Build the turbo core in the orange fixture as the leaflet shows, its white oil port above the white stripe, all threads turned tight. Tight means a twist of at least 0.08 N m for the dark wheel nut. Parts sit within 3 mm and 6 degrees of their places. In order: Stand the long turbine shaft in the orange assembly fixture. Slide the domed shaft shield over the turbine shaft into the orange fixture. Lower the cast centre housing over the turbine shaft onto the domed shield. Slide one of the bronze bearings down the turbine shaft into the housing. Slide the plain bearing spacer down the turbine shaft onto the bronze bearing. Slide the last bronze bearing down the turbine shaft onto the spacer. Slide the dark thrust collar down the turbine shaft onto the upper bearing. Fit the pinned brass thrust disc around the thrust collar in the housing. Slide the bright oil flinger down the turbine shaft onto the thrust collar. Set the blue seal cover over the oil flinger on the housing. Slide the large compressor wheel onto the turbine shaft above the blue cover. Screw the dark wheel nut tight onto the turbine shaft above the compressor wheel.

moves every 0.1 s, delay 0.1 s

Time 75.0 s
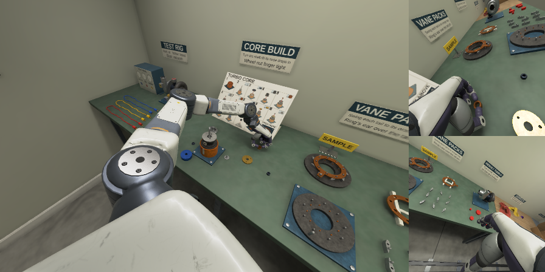C543 R631563160500600500584500554096t515488623i521606624m504606625r487607622l472604602e566570109 L574635373497597476401500512007t518471607i518441609m507457568r490460560l479460555e478565365 E557543

L486456499t499497497m500500497r500499498l500500498e478478502
L477451499e470478501
L468454498
L461458498m500499499r499499499l500499499
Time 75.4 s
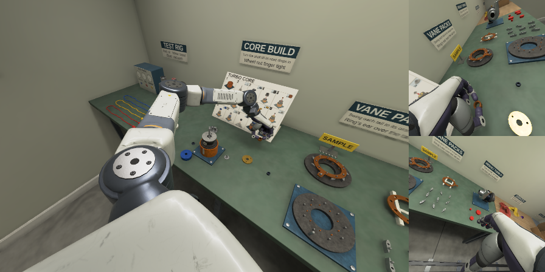C543 R631562160500600500584500554096t515488623i521606624m504606625r487607622l472604602e566570109 L569617372497597476401500512007t517471607i518441609m507456564r491459558l479460552e470557366 E557543

L457464498
L453469499
L449473498r500499499l500499499
L447478498
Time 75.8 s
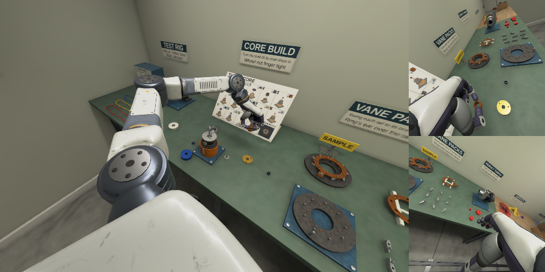C543 R631562160500600500584500554096t515488623i521606624m504606625r487607622l472604602e566570109 L551602372497597476401500512008t517471607i518441609m507456563r490459557l478459551e452553363 E557543

L446483498
L445487497
L444491497
L447496498
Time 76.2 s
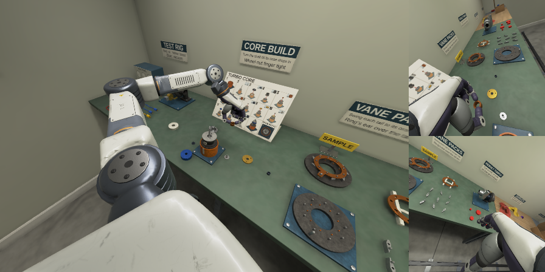C543 R631562160500600500584500554096t515488623i521606624m504606625r487607622l472604602e566570109 L529594371497597476401500512008t517471607i518441609m507456563r490458556l478458551e432553355 E557543

L453500498
L465503498
L477504499
L488503500
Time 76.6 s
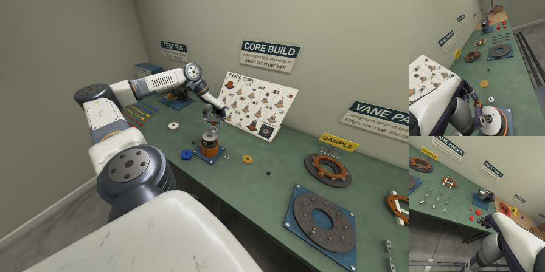C543 R631562160500600500584500554096t515488623i521606624m504606625r487607622l472604602e566570109 L510593370497597476401500512008t517471607i518441609m507456563r490458556l478458551e418554346 E557543

Re500499500 L494502501e497504497
L497501500
hold
hold
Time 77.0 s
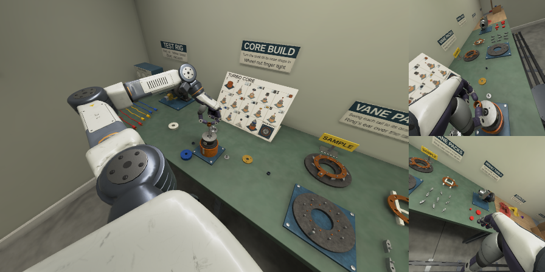C543 R631562160500600500584500554096t515488623i521606624m504606625r487607622l472604602e566570109 L506594370497597476401500512008t517471607i518441609m507456563r490458556l478458551e415555343 E557543

hold
L503501501499501500500
L504505501t498498497i502508495r500499500
L503516501499500500500
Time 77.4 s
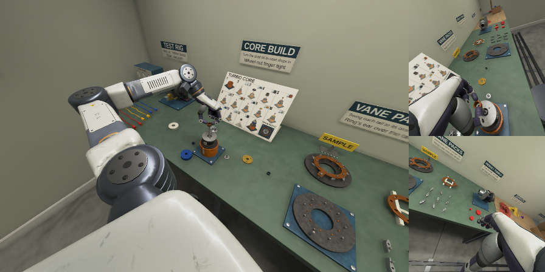C543 R631562160500600500584500554096t515488623i521606624m504606625r487607622l472604602e566570109 L506595370497597475401500513008t517471607i518441609m507456563r490458556l478458551e416555344 E557543

L501526501
L500531500
L500530500
L500523500
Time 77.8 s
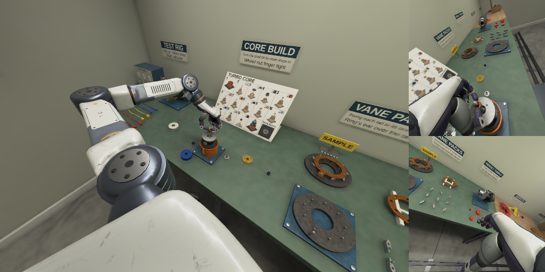C543 R631562160500600500584500554096t515488623i521606624m504606625r487607622l472604602e566570109 L507605370497597474401500512008t516472607i519442608m507456563r490457556l478458551e417555344 E557543

L500515500
L500508500
L500506500
L500505500
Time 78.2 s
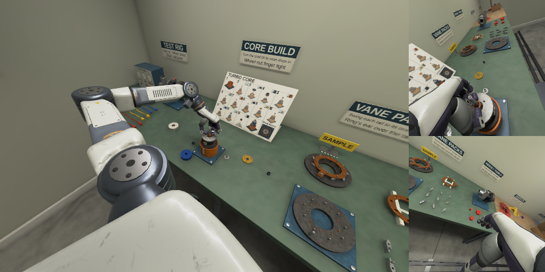C543 R631562160500600500584500554096t515488623i521606624m504606625r487607622l472604602e566570109 L507611370497597475401500513008t516472607i519442608m507456563r490457556l478458551e417555345 E557543

L500505500
hold
hold
hold
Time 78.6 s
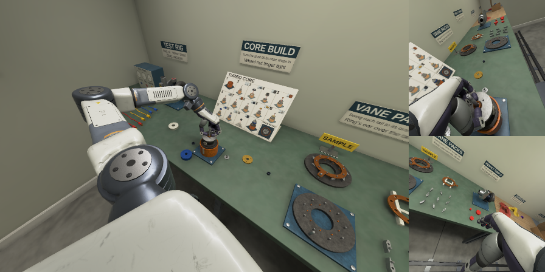C543 R631562160500600500584500554096t515488623i521606624m504606625r487607622l472604602e566570109 L507612370497597475401500512008t516472607i519442608m507456563r490457556l478458551e417555345 E557543

Lt500498499i500504498
Lt501500500i500501500
Lt500502500i500498500
Lt499505500i500495500
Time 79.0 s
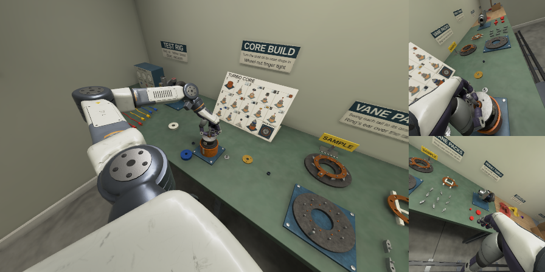C543 R631562160500600500584500554096t515488623i521606624m504606625r487607622l472604602e566570109 L507612370497597475401500512008t516472607i519442609m507456563r490457556l478458551e417555345 E557543

Lt499508500i499488500m500501503r500501502l500501501
Lt500503500i498490500m500500506r500502504l501503503
Lt501499499m500502507r500501503l500501504
Lt501497500i499498499m500500506r500501506l501502504
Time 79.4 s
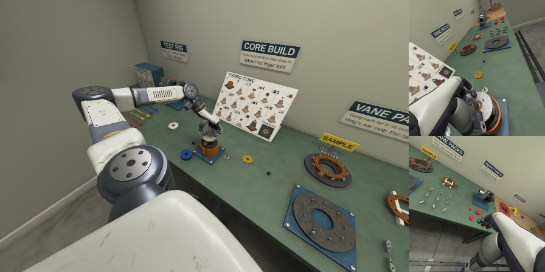C543 R631562160500600500584500554096t515488623i521606624m504606625r487607622l472604602e566570109 L507612370497597475401500512019t515478607i517431609m507456567r490459559l478460552e417555345 E557543

Li500500499m500500505r500501505l501501506
L500499500t501500500
Lm500500503r500500502
Lr500500502
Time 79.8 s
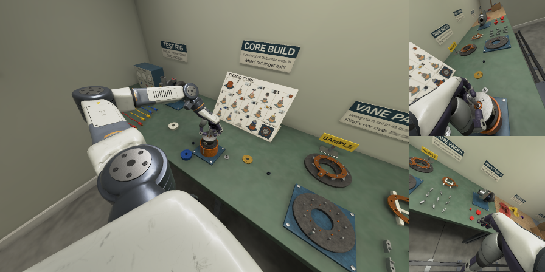C543 R631562160500600500584500554096t515488623i521606624m504606625r487607622l472604602e566570109 L507612370497597475401500512017t517476606i517430608m507456573r490460564l479461559e417555345 E557543

hold
hold
L500491500
L500481500
L500469500
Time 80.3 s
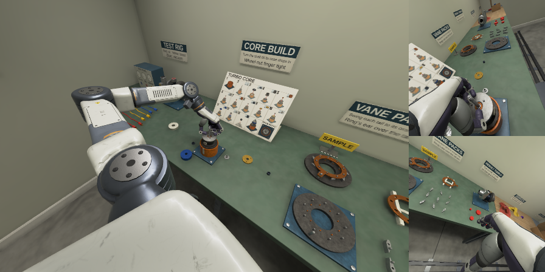C543 R631562160500600500584500554096t515488623i521606624m504606625r487607622l472604602e566570109 L507610370497597475401500512017t517476606i517430608m507457574r490460566l479461559e417555345 E557543

L498465501
L488474508500498500500
L476490517500495500500e490504490
L468511522500492500500e487506486
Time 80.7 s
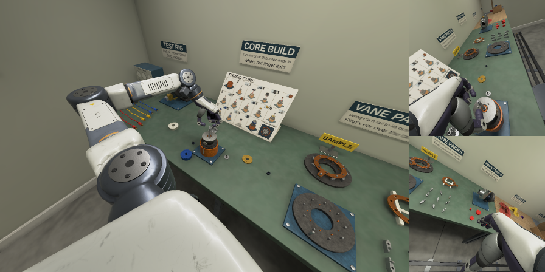C543 R631562160500600500584500554096t515488623i521606624m504606625r487607622l472604602e566570109 L503598372497597475401500510017t517476606i517430608m507457574r490460566l479461559e415554344 E557543

L468526521500490500500
L471537519500489500500
L474541517501488500500
L480543514501488500500
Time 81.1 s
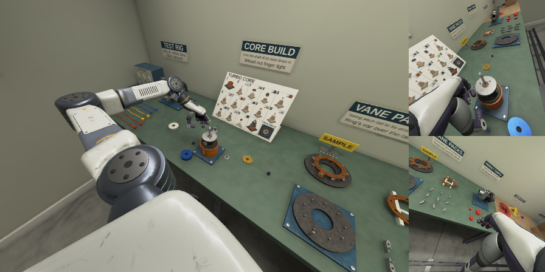C543 R631562160500600500584500554096t515488623i521606624m504606625r487607622l472604602e566570109 L491610381501597475400500496017t517476606i517430608m507457574r490460566l479461559e410556338 E557543

L483546511501489500500
L488545507501491500500
L493542504501492500500
L497534502500495501500
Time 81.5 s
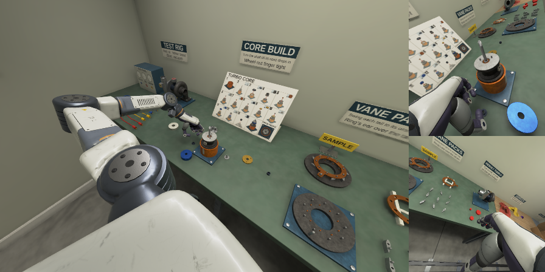C543 R631562160500600500584500554096t515488623i521606624m504606625r487607622l472604602e566570109 L485628385505597476402501481017t517476606i517430608m507457574r490460566l479461559e408556336 E557543

L499524501500497501500e504505504
L500514500
L500508500
hold
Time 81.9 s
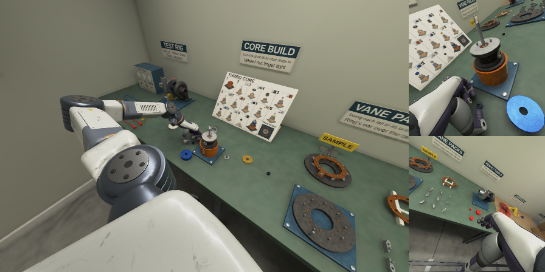C543 R631562160500600500584500554096t515488623i521606624m504606625r487607622l472604602e566570109 L484638385505597476403500477017t517476606i517430608m507457574r490460566l479461559e410558338 E557543

hold
hold
hold
L500506500
L500511499
